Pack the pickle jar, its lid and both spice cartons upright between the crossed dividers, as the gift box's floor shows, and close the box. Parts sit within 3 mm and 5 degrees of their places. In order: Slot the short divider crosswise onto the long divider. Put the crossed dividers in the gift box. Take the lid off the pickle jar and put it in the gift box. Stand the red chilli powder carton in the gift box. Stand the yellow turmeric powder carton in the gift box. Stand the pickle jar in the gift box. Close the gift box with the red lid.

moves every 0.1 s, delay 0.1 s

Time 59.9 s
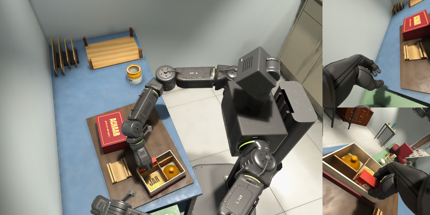C553 R486768371501600500547499412022t512520605i521554606m505555606r491534551l482534546e509714455 L451746319504600508588500452017t513476605i520446605m505446605r492467555l482467550e541699285

R501499501t500498500i500503500m500503500
Rt500497500i500503500m500503500
Rt500494500i500509499m500507500r500500502l500500501
Rt500497500i500507499l500499502
Rr500499502l500499503
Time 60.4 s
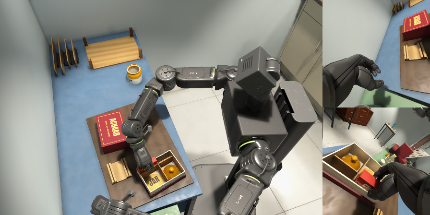C553 R486768371501600500547499412035t512515605i521562606m505562606r491534552l482533547e509714455 L451746319504600508588500452017t513476605i520446605m505446605r492467555l482467550e541699285

Ri499501500r500500502l501499502
hold
Rr500500502l501500501
R501495501
R501486501r500500501
R501474501l500500501
R502464501
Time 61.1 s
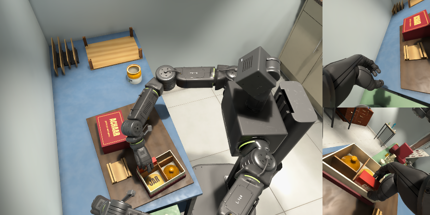C553 R486765371501600500547499412036t512515605i520563606m505564606r491533555l482532549e509713455 L451746319504600508588500452017t513476605i520446605m505446605r492467555l482467550e541699285

R502465501
R502476501e500487499
hold
hold
hold
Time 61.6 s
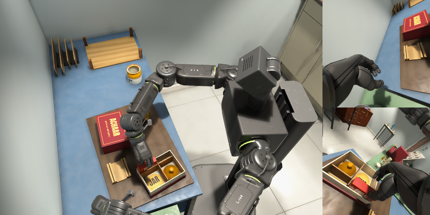C553 R486755371501600500547499412036t512515605i520563606m505564606r491534555l482532550e509708455 L451746319504600508588500452017t513476605i520446605m505446605r492467555l482467550e541698285

hold
R500499510500503500500
R498498520500507500500
R495496539500514499500
R492495554500520499500e512492554
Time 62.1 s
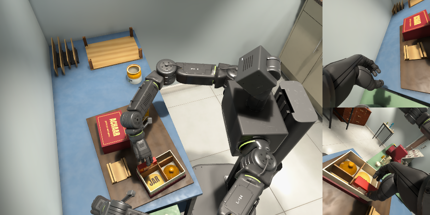C553 R485755376501600500541499409036t512515605i520563606m505564606r491534555l482532550e510707461 L451746319504600508588500452017t513476605i520446605m505446605r492467555l482467550e541698285

R491494567500524498500e517490562
R490493572500526498500e524488565
R490493574501527498500
R490493575501527498500
R490493575501527498500
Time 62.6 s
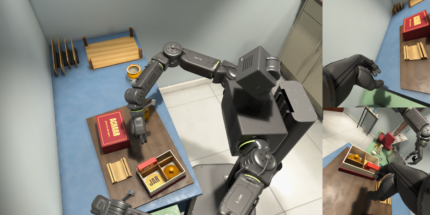C553 R481753405503600499505499400036t512515605i520563606m505564606r491534555l482532550e519703488 L451746319504600508588500452017t513476605i520446605m505446605r492467555l482467550e541699284

R489493575500527498500e537497550
R489494575500527498500e539496545
R490494575500527498500
R490493575500527499500
R489493575500527499500
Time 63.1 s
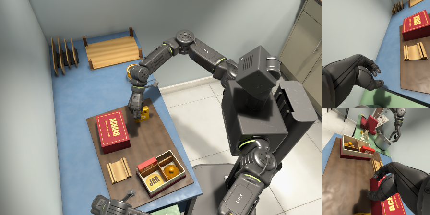C553 R476750436505600497467499406036t512515605i520563606m505564606r491534555l482532550e536702508 L451746319504600508588500452017t513476605i520446605m505446605r492467555l482467550e541699285

R489493575500527499500
R489494575500527498500e534499522
R490493575500528498500
R490493574500528499500
R490494572500527499500
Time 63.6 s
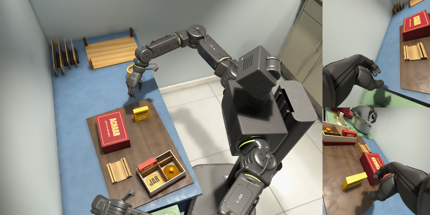C553 R470747467505600494433499426036t512515605i520563606m505564606r491534555l482532550e551703518 L451745320504600508588500452017t513476605i520446605m505446605r492467555l482467550e541699285

R491494568500525499500
R493495555500520499500
R495496540500514499500
R497497522501508500500
R499498509501504500500
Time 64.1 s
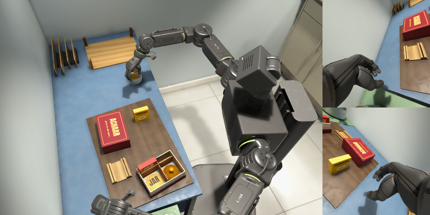C553 R467746489505600492415500447036t512515605i520563606m505564606r491534555l482532550e557704521 L451745320504600508588500452017t513476605i520446605m505446605r492467555l482467550e541699285

R500499502
hold
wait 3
R501499498
hold
R501499498
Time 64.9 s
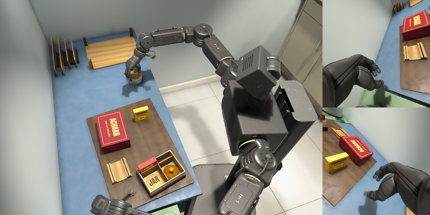C553 R467746489505600493414500448036t512515605i520563606m505564606r491534555l482532550e557704521 L451745320504600508588500452017t513476605i520446605m505446605r492467555l482467550e541699285

hold
hold
hold
L502488500
L502474500
L501453500
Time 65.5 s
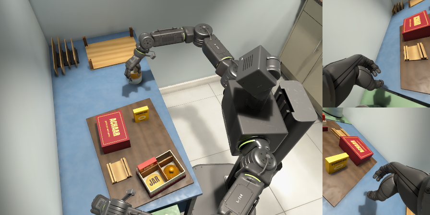C553 R467746489505600493414500448036t512515605i520563606m505564606r491534555l482532550e557704521 L451743320504600508588500452017t513476605i520446605m505446605r492467555l482467550e541698285

L501438500e498477508
L501439500e496476510
L502451500
L502470500
hold
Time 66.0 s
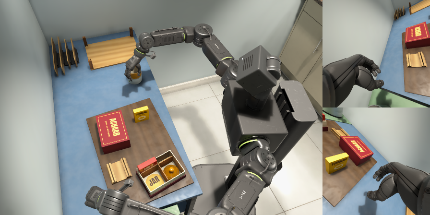C553 R467746489505600492414500448036t512515605i520563606m505564606r491534555l482532550e557705521 L451721320504600508588500452017t513476605i520446605m505446605r492467555l482467550e541690287

hold
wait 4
L501500499
L501500498
hold
hold
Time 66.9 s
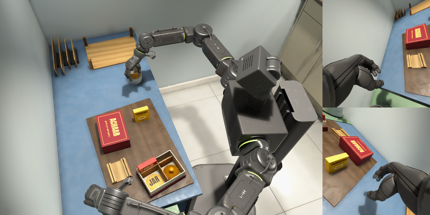C553 R467746489505600493414500448036t512515605i520563606m505564606r491534555l482532550e557705521 L451721319504600508588500452017t513476605i520446605m505446605r492467555l482467550e540689287

hold
hold
L499498506500501500500
L495496520499503501500
L490492543498507502500
L486488571497511503500
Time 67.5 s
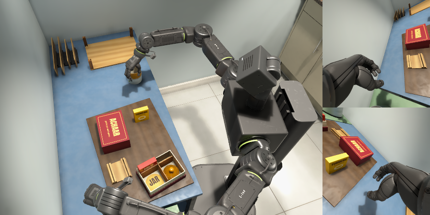C553 R467746489505600493414500448036t512515605i520563606m505564606r491534555l482532550e557705521 L450720322504600507587500451017t513476605i520446605m505446605r492467555l482467550e538689290

L485486598496515503500e463486550
L489487623496519504500e458486564
L499490643496522504500e458487577
L513495657497525504500e462491587
L529499663498526503500
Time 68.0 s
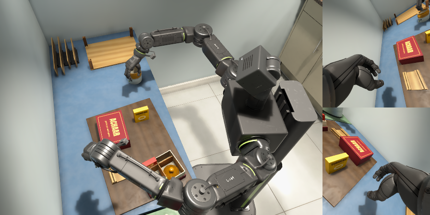C553 R467746489505600493414500448036t512515605i520563606m505564606r491534555l482532550e557704521 L445715374500600500570500428017t513476605i520446605m505446605r492467555l482467550e522683316

L544505661499526502500
L556509650500524501500
L563512632501522500500e495507583
L563512609502519499500e501507571
L555511582502515499500e504506556
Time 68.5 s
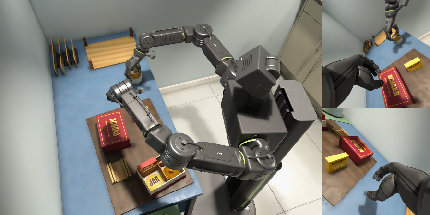C553 R467746489505600492414500448036t512515605i520563606m505564606r491534555l482532550e557705521 L463718430499600498545499410017t513476605i520446605m505446605r492467555l482467550e516684352

L541508554502511499500
L524504528501506499500
L511501511
hold
hold
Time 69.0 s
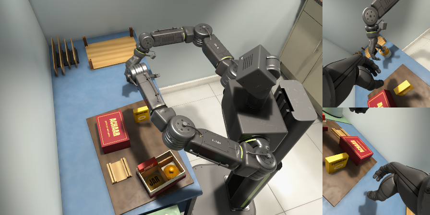C553 R467746489505600492414500448036t512515605i520563606m505564606r491534555l482532550e557704521 L475721449500600500533500406017t513476605i520446605m505446605r492467555l482467550e517685361

hold
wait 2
L502499497
hold
hold
L501499498
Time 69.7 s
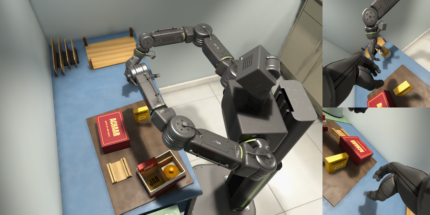C553 R467746489505600492414500448036t512515605i520563606m505564606r491534555l482532550e557704521 L476721449500600500533500406017t513476605i520446605m505446605r492467555l482467550e517685361

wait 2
L501509499m500499500
R501499498 L501522499t500506499i500494500m500494500
L501542498t500509499i500491500m500491500e491526496
L501559498e488541495
R501498498 L501570498t500505500e489547494
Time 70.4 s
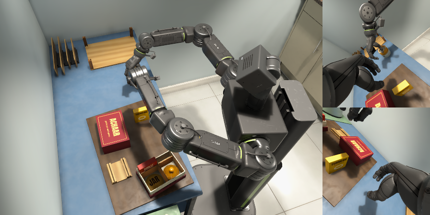C553 R467746489505600492414500448036t512515605i520563606m505564606r491534555l482532550e557704521 L475729449500600500533500406030t513482604i520439605m505439605r492467555l482467550e515692359

L502572499e491552498
L502561499e495544499
L502545499e498535499
L502526499
R501499499
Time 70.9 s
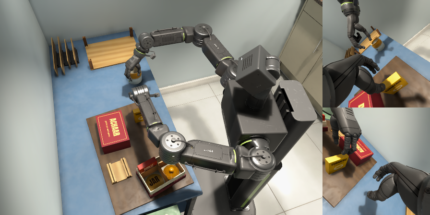C553 R467745489505600492414500448036t512515605i520563606m505564606r491534555l482532550e557704521 L475755449500600500533500406036t513485604i520437605m505437605r492467555l482467550e512708358

hold
hold
hold
L501507499
L501515498500501501500
L501524498
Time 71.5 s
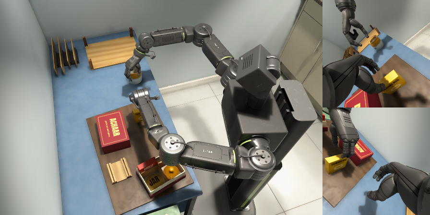C553 R467746489505600492414500448036t512515605i520563606m505564606r491534555l482532550e557704520 L475758449500600500533500406036t513485604i520437605m505437605r492467555l482467550e512710358

L501528498e501524503
L501526499e502524503
L502521499
L502512499
hold
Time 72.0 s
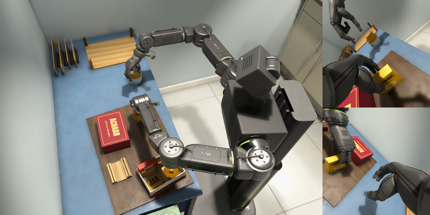C553 R467746489505600492414500448036t512515605i520563606m505564606r491534555l482532550e557704520 L475768449500600500532500405036t513485604i520437605m505437605r492467555l482467550e513717358

hold
L501500499
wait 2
Lt500495500i500505500m500505500
hold
Lt500495500i500505500
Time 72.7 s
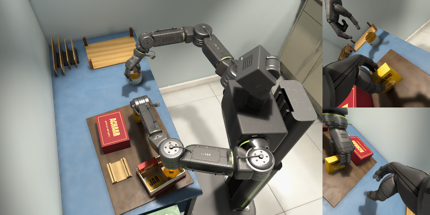C553 R467746489505600492414500448036t512515605i520563606m505564606r491534555l482532550e557704520 L475769449500600500532500405031t513483604i520439605m505439605r492467555l482467550e513718358

Lt500496500i500505500m500505500
Lt500496500i500505500m500505500
Lt500496500i500505500m500505500
Lt499500500i500501500m500501500
Lt500495499i500502499m500501499r500500499l500500499
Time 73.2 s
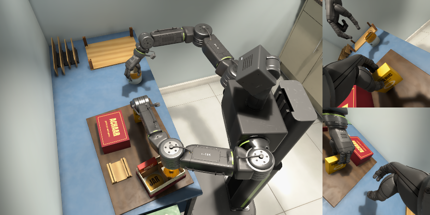C553 R467746489505600492414500448036t512515605i520563606m505564606r491534555l482532550e557704520 L475769449500600500532500405021t513479605i520445606m505445605r492467555l482467550e513718358

L502497499m500501499r500500498l500500498
L501494499t501493498i499503499m500503499r500500497
L501483499t501494499l500500498
L501470498r500500498l500500498
L502454498r500499498
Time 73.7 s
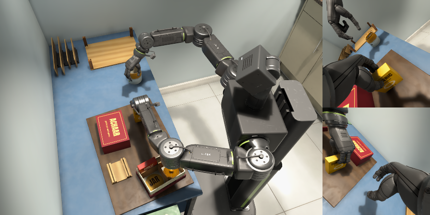C553 R467746489505600492414500448036t512515605i520563606m505564606r491534555l482532550e557704520 L475766449499600500532500405021t513478604i520445605m505445605r492467553l482467547e513716358

L502440498l500499498
L505436492501499500500e499465492
L510443481
L517459465500497500500
L524476448500495500500
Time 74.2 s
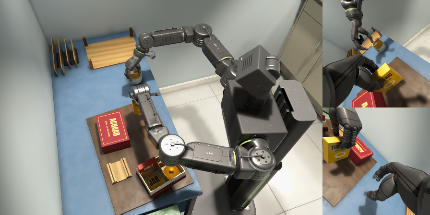C553 R467746489505600492414500448036t512515605i520563606m505564606r491534555l482532550e557705520 L478742444499600500534501406021t513478605i520445605m505445605r492466551l482466545e512703351

L529489436500494500500
L533497429500493499500
L534499427500493499500e514493425
L535500427499493499500
L535501427499494499500
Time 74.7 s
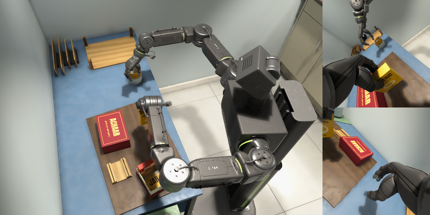C553 R467746489505600492414500448036t512515605i520563606m505564606r491534555l482532550e557704520 L488739419498600501542502409021t513478605i520445605m505445605r492466551l482466545e515699321

L535501427499494499500
L533501429499494499500
L531503434499494499500
L526504446500495499500
L519506462e527504469
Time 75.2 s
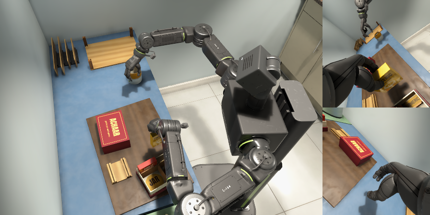C553 R467746489505600492414500448036t512515605i520563606m505564606r491534555l482532550e557704520 L503740389499600501551501414021t513478605i520445605m505445605r492466551l482466545e530701295

L511505478499498499500
hold
hold
L501500499500500499500
hold
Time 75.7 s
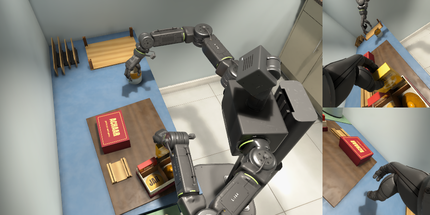C553 R467746489505600492414500448036t512515605i520563606m505564606r491534555l482532550e556704520 L505742384499600500552500415021t513478605i520445605m505445605r492466551l482466545e534701290

Lt499494499i500503500r500499499
hold
L501502499499501500500
L501506500
L501513500499501500500
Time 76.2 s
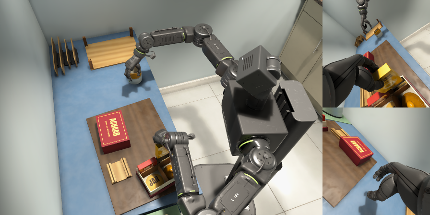C553 R467746489505600492414500448036t512515605i520563606m505564606r491534555l482532550e556704520 L505742383500600500552500414021t512478605i520445606m505445605r492465550l482466545e534702290

L501519500
L501522499
L501523499
L501519499
L501515499
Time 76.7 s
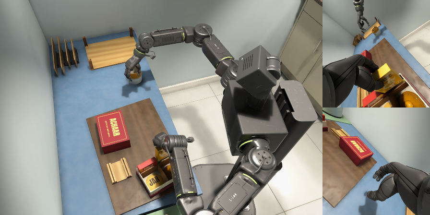C553 R467746489505600492414500448036t512515605i520563606m505564606r491534555l482532550e556704520 L505750384500600499551499414021t512478605i520445606m505445605r492465550l482466545e533706290

L501511499t501494499
L502508499
hold
L501503499
hold
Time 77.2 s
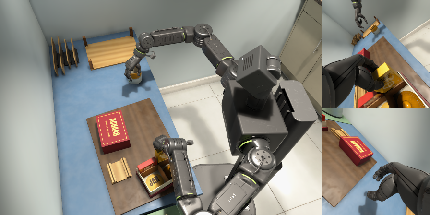C553 R467746489505600492414500448036t512515605i520563606m505564606r491534555l482532550e556704520 L505754384500600499551499414020t512478605i520445606m505445605r492465550l482466545e533708290

hold
hold
L502498499
L502495499
L501490499t502494499
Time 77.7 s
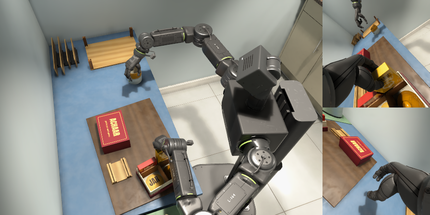C553 R467746489505600492414500448036t512515605i520563606m505564606r491534555l482532550e556704520 L505754384500600499551499414021t512478605i520445606m505445605r492465550l482466545e533708290

L501486499
L501486499
L502488499
hold
L501496499
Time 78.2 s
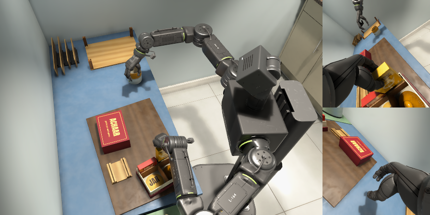C553 R467746489505600492414500448036t512515605i520563606m505564606r491534555l482532550e556704520 L505749384500600499551499414021t513478605i520445606m505445605r492465550l482466545e533706290

hold
hold
hold
L501496499
L501492499
L501486499500501500500e500490502
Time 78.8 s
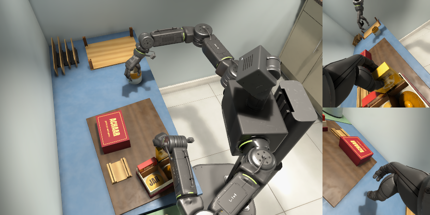C553 R467746489505600492414500448036t512515605i520563606m505564606r491534555l482532550e556704520 L505748383500600499551499414021t513478605i520445606m505445605r492465550l482466545e533705290

L501483500
L501483500501501500500
L501487500
L501492499
L501496499501500500500
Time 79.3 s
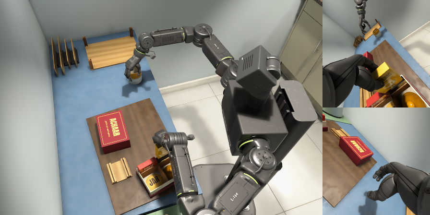C553 R467746489505600492414500448036t512515605i520563606m505564606r491534555l482532550e556704520 L505743384500600500550500413021t513478605i520445606m505445605r492465550l482466545e534702290

hold
Lt499494498i500503499
hold
hold
L502502499
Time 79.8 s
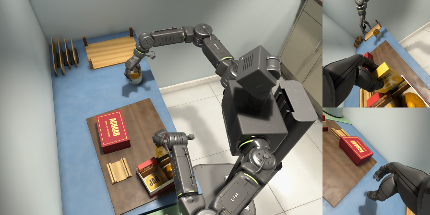C553 R467746489505600492414500448036t512515605i520563606m505564606r491534555l482532550e556704520 L505742384500600500550500413020t512478604i520445606m505445605r492465550l482466545e534702290

L502506499
L502513499
L501520499
L501523499
L501523499t501494499
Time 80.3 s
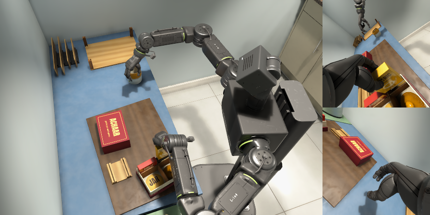C553 R467746489505600492414500448036t512515605i520563606m505564606r491534555l482532550e556704520 L505748384500600500550500413020t512478604i520445606m505445605r492465550l482466545e534705290

L501519499
L501516499
L502511499
L502508499
hold
